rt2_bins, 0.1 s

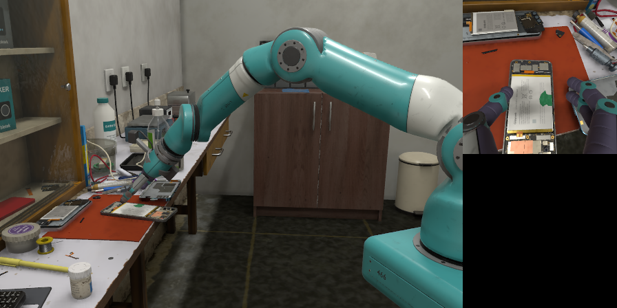R 476 -508 52, 50 -49 -71, -58 -80 14, 63, tips 0 -39 122, 10 38 123, -10 38 123. Camera 592 433 369, -34 -91 -25, -94 35 -1

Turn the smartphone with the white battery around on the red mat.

0 131 125 127 131 123 132 114 128 129 128 128 128 128 128 128 128
